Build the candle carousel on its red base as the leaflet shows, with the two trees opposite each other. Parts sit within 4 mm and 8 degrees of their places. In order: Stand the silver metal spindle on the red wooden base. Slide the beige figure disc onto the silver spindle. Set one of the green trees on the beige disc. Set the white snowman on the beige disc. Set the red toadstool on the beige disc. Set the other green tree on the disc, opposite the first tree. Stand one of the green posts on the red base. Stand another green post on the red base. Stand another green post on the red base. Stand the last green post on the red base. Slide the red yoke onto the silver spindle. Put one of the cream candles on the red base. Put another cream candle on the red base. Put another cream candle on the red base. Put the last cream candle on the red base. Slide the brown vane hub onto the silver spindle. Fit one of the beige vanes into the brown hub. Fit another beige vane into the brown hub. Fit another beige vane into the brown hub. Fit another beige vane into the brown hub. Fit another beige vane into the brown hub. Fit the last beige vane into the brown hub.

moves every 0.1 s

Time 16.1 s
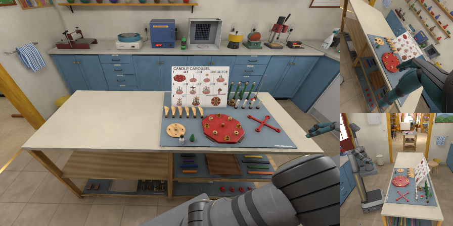C541 R616585311500600500461500592080t513490603i518589604m503590605e555556271 E477541

R499500501
R499497501
R499490501e500491500
R499480501e501482500
R500472501e501474500
R500469501e501471500
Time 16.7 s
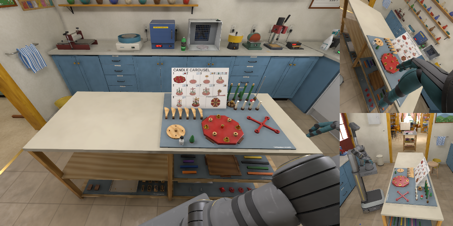C540 R615584313500600500461500592080t513490603i518589604m503590605e554556272 E477541

R500472501e500470500
R499481501e499477500
hold
R499496501
hold
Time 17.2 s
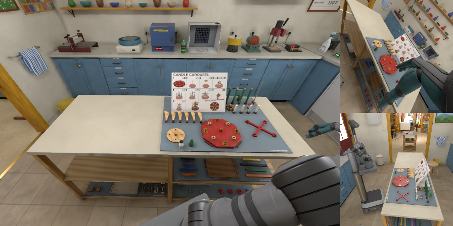C540 R616589316500600500461500592080t513490603i518589604m503590605e555560275 E477541

hold
hold
hold
Ri499500500m500493500
Ri497500500m500474495
Ri496500500m501455478
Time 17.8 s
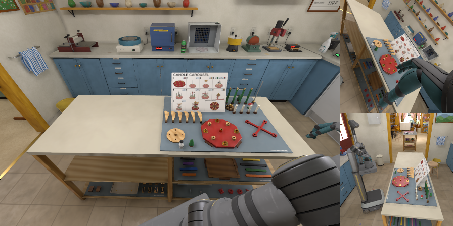C540 R616589316500600500460500592080t513490603i517589604m503581605e555560275 E477541

Ri496500500m502456461
Rm501473463
Rm500490478
Rm501498494
Rm500499497
hold
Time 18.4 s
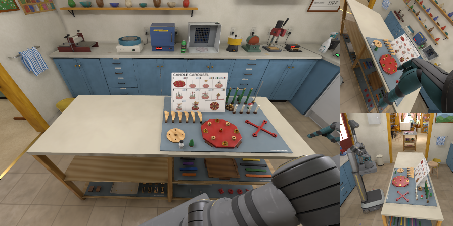C540 R616589316500600500460500592060t513489603i513588604m505537565e555560275 E477541

Rm500500498 B501495497
B503486492
B506476487
B508467482
B509459476
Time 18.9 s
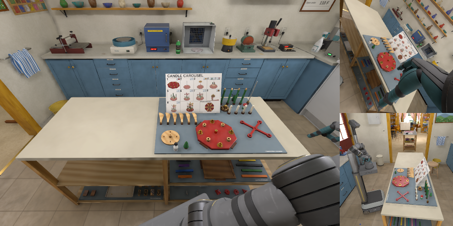C540 R615589311500600500462500592060t513489603i513588604m505537563e554559271 E477541

B510451472
B512444468
B513438465
B514433462
B514430460
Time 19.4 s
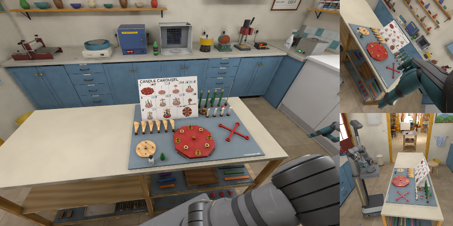C540 R612585313500600500460500592060t513489603i513588604m505537563e555556273 E477541

B515428459
B515427459
B515428459
B514430460
B514433462
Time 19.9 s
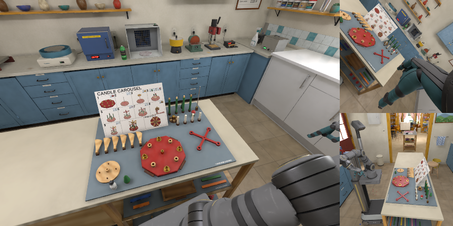C541 R615588312500600500461500592060t513489603i513588604m505537563e557559273 E477541

B513437465
B512443468
B511451472
B509459476
B508467481
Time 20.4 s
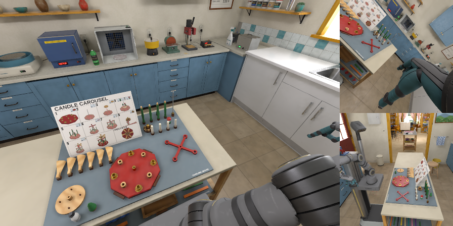C541 R618588312500600500462500592060t513489603i513588604m505537563e556558271 E477541

R498499500 B506475486
B504485491
hold
hold
hold
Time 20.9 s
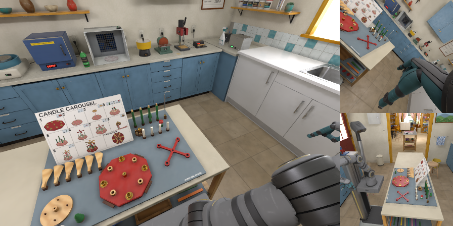C541 R614586313500600500460500592060t513489603i513588604m505537563e553556272 E477541

hold
hold
hold
hold
E512506
E537518
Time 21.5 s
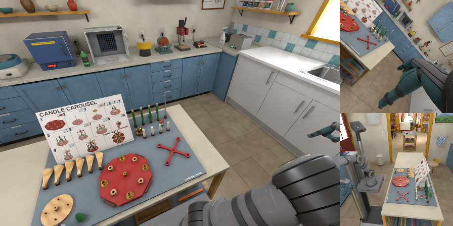C541 R614586314500600500461500592060t513489603i513588604m505537563e553556273 E477541

E567532
E585541
E581539
E557527
hold
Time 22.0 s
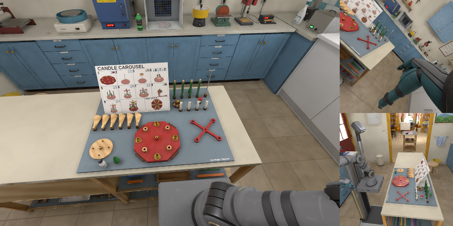C550 R635582273500600500493500600060t513489603i513588604m505537563e565552254 E498550

hold
hold
hold
hold
hold
R496505513501503503500t500502501i500498501
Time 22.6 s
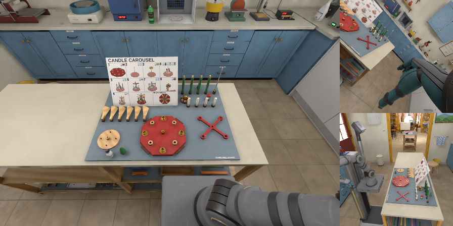C552 R638581263500600500500500600060t513489603i513588604m505537563e566552250 E500552

R492510527501506506500t500504501i500495501
R487517544503509510500t500516503i500484503m500500498
R483522556504512512500t500504501i500497500m500500499
R480525563505513514500t500504500i500497496m500500501
R479527565506514515500t500501496i500501494m500500501
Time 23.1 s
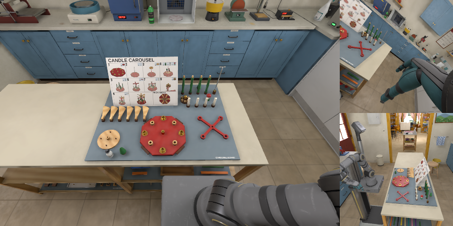C552 R632589281486599505514496599046t513498606i513578604m505537562e561549254 E500552

R478527566507515515500t500506492i500498494
R478528566508515515500t500508488i500497494
R477528566509515516500t500503493i500496494
R477528565510515516500t500503493i500496494
R477528565511515516500t500504495i500496494
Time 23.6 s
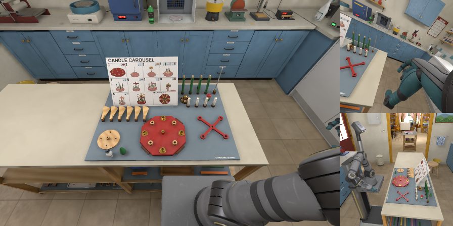C552 R623599307468593521534491593035t513506594i513572595m505537562e556547260 E500552

R477528564512515516500i500496496
R476528565512515516500t500505498i500495498
R476527564513515516500t500504499m500500499
R475527565512515515500t500501499i500499499m501500500
R476526565512515514500t500505500i500495500m500500501e509502504
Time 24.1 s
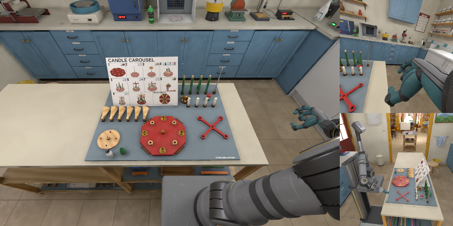C552 R614609330457581540552486584027t513512591i513567592m505537562e555547263 E500552

R476525566510516514500t500506499i501494498m500500499e512504504
R476524567508516514500t500501500i500498500m499500500
R476521568506516513500t500502500i500497500
R477520569503516513500i500496501
R478518570500517513500t501502500
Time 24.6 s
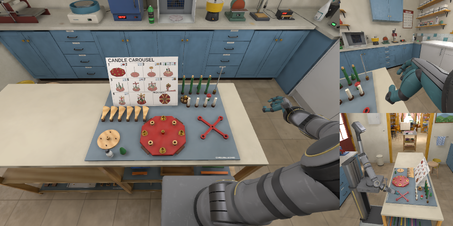C552 R604618359453566558572491568019t513516591i514560591m505537562e561549265 E500552

R479517571497517514500t501503500i501495500
R479516572496515514500t501504500
R481517572497514514500i500498500
R482519571499512515500t500504500
R483523570501510515500t500503499i501495499
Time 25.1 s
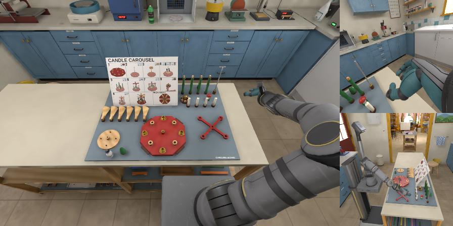C552 R596625386452559565584509553013t514521591i514557592m505537562e573556276 E500552

R484529569506507515500t500500499i500499500
R486533567511505513500t500502499i500497499
R488536563517502510500t500500501i499502500
R489538558521500508500t500500501e502551557
R490538552523498507500
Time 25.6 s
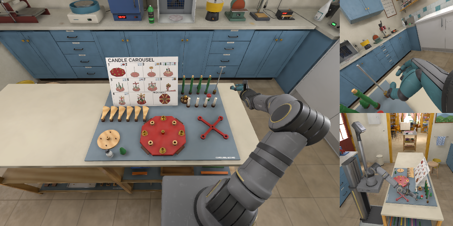C552 R590638411446538575583515553011t514522591i514556591m505537562e575570299 E500552

R489537547525496507500
R488534544525495506500
R486530541525494506500
R483524538523494505500
R483518533521494505500
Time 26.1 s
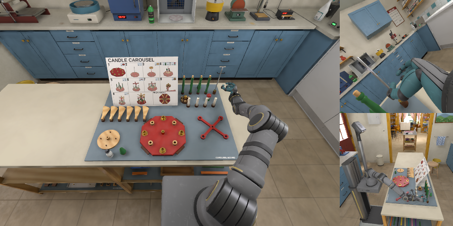C552 R584649428437509577578505563012t514522591i514557591m505537562e577597313 E500552

R487510522
R493505511509498502500
hold
R500500501
hold
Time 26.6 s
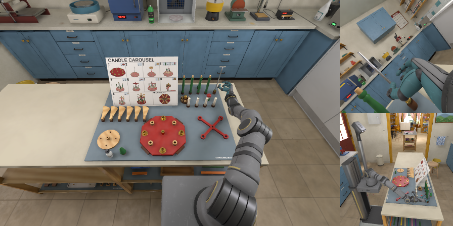C552 R581651432435500576576500565012t514522591i514557591m505537562e574610316 E500552

hold
hold
R496498506
R491497511500500499500t500501499
R487497515t500503499i500498499m501500499
R488498514t500501500i500500501m501500500
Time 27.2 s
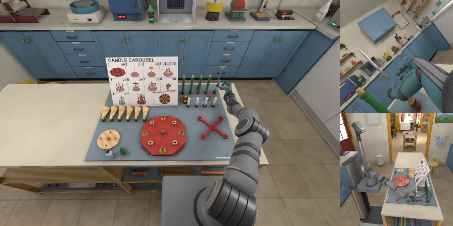C552 R579650434435500576576500565011t514522590i514557591m505537562e572612318 E500552

R491499510t500503499i500497499
Rt500499500i500500501m500500501
hold
hold
hold
R500499501
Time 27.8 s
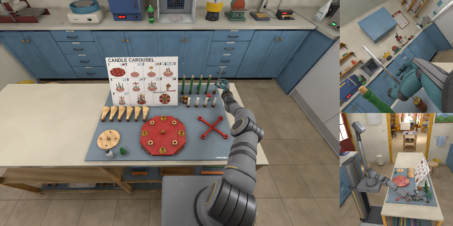C552 R577650437435500576576499565010t514523590i514556592m505537563e570614319 E500552

Rt500502501i500497500
R500500501t501504501i501495500
R500500501i501495499
Rt501504500i501494500
Ri500495500
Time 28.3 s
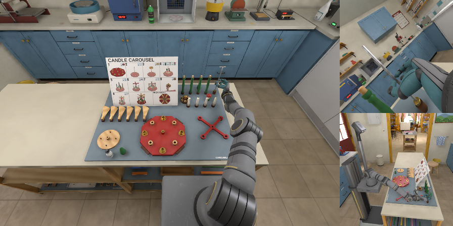C552 R577650438435500576576499565003t515527591i515550592m505537563e570614319 E500552

Ri500495500
Rt500502500i501495500
Rt500503500i501495500
Rt499504500
Rt500501499i500499499
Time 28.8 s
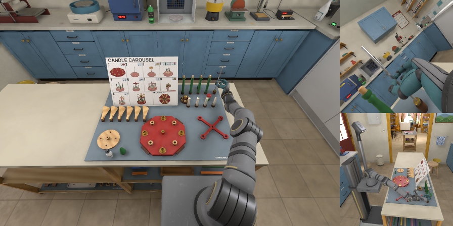C552 R577650438435500576576499565000t515529592i516545593m505537563e570614319 E500552

Rt500503497i500497497m500500498
Rm500500497
Rt501505498i501495498
Rm500500497
Rm500500497
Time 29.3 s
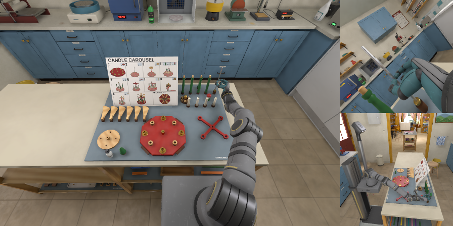C552 R577650438435500576576499565000t515530590i516544592m505537559e570614319 E500552

Rt500504498
hold
Ri500496497m500500497
hold
R500498500
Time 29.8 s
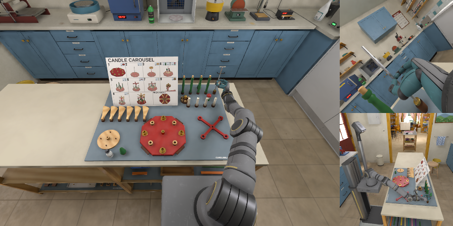C552 R577650438435500576576499565000t515530590i516544592m506537555e570614319 E500552

R500489499
R500479499
R500469499501499500500
R498465497500498500500
R489462489500494500500
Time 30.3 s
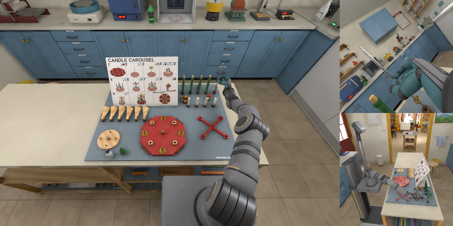C552 R576641437434500575575499566000t515530590i516544592m506537555e571608318 E500552

R478461479500490500500
R467463468500487500500
R458468460500485499500
R452475455500485499500
R449480452500485499500
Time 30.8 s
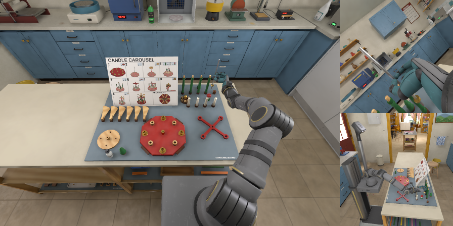C552 R562628424423500564564499577000t515530590i516544592m506537555e574588312 E500552

R447484451500485500500
R447487450500485500500
R447491449500485500500
R447494449500485500500
R446497449500486500500
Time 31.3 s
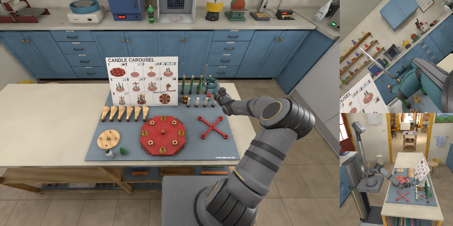C552 R542624404413501549549499587000t515530590i516544592m506537555e572573304 E500552

R446499449500486500500
R446500449500486500500e493482487
R446500449500485500500
R447501449500485501500
R447502449500485501500
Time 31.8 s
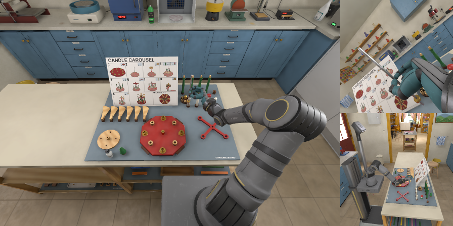C552 R521624384405501532532499595000t515530590i516544592m506537555e569565299 E500552

R447504450500486501500
R447506450500486501500
R447510450500486500500
R448513451500485500500
R450518452499485500500
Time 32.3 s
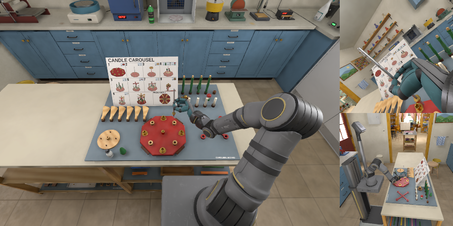C552 R500628364401500514514499599000t515530590i516544592m506537555e565563299 E500552

R453524456499485500500
R463528465499487500500
R474529475500490500500t502504499m500501499e505526523
R486521486500493500500
R494512494
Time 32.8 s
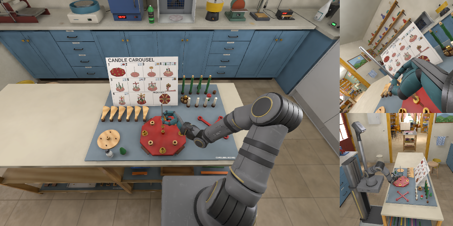C552 R488637352400500500500500600000t515530591i516544592m506538554e565570306 E500552

hold
hold
hold
hold
hold
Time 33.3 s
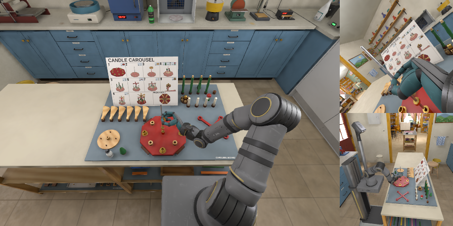C552 R488638352400500499499500600000t516530591i516544592m506538554e566572307 E500552

hold
R501499501
hold
R502499501
hold
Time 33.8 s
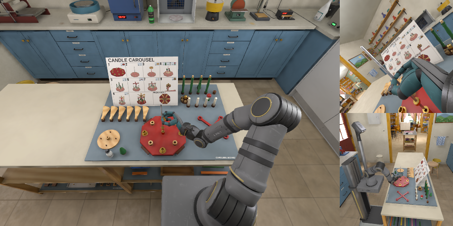C552 R488638352400500499499500600000t516530591i516544592m506538554e566571307 E500552

hold
hold
hold
R499502500
R499504501
R499505501
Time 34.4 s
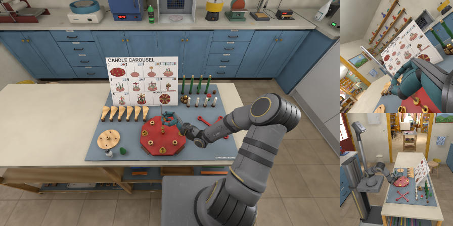C552 R488639352400500499499500600000t516530591i516544592m506538554e566572307 E500552

hold
hold
hold
hold
hold
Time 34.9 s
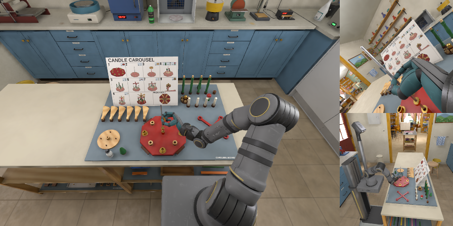C552 R488639352400500499499500600000t516530591i516544592m506538554e566573308 E500552

R501500499
R501501499
R501502499
R501503500
R501504501
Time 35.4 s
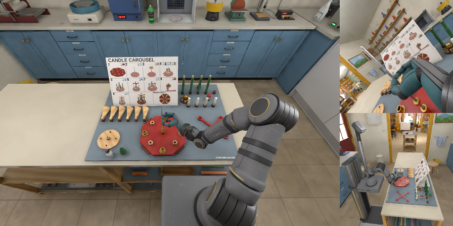C552 R488640352400500499499500600000t516530591i516544592m506538554e566573308 E500552

hold
hold
R500500500
hold
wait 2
R501504500
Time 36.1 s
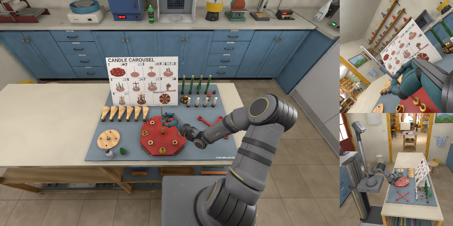C552 R488641352400500499499500600000t516530591i516544592m506538554e566574309 E500552

R501509500
R501513500
R500514500
R500510500
R500506500
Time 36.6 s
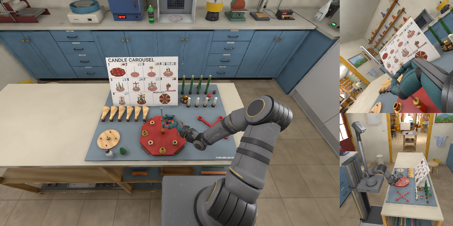C552 R488644352400500499499500600000t516530591i516544592m506538554e567578311 E500552

hold
hold
hold
Rt500504499i500498501m500500501
Rt500498506i498508509m500496508
Rt498483513i498524514m498505532
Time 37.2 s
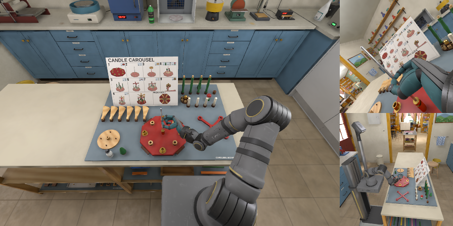C552 R488646352400500499499500600000t516530592i515545595m506537556e567578312 E500552

Rt497467513i501536512m498533548
Rt497464507i505534505m498548542
Rt500477501i505521499m500548522
Rt500488498i505511497m503525504
Rt500494498m502514499
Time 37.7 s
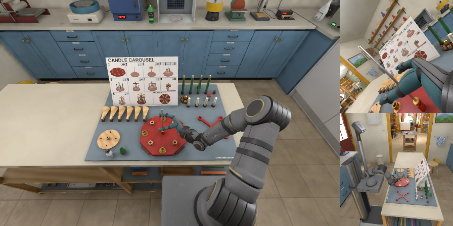C552 R488646352400500499499500600078t514493604i519585606m504584606e567579312 E500552

Rt499496499m501506499
hold
hold
hold
R513500500
R525499499t500503501i500499500m500497500
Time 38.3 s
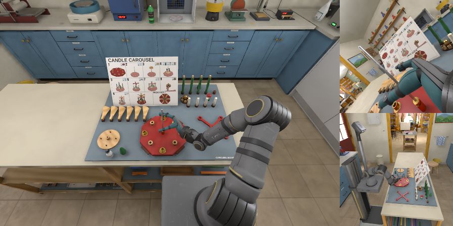C552 R488646352400500499499500600080t513489603i520585606m505589605e567578312 E500552

R535496499501498497500t500502501i500501500m500498501
R535490498502494493500t500506502i500499500m500497501
R523480499503489489500t500503501i500500499m500495500
R507470499504486485500t500507500i500496499m500493499
R488461499505483483500t500505500i500495499m500491500
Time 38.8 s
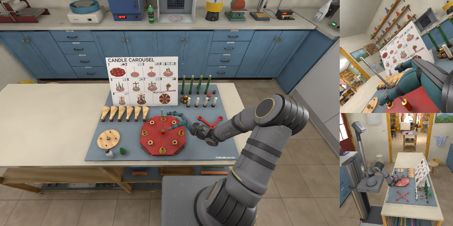C552 R499641351401510490490498599074t513495605i520581607m505583605e567569304 E500552

R472455499506482481500t500506500i500495499m500495500
R459453499508482481500t500504500i500499499m500495500
R451454499509482481500t500504500i500497500m500495500
R444459499510483482500t500504500m500495500
R439465498511483483500t500506500i500496500m500495500
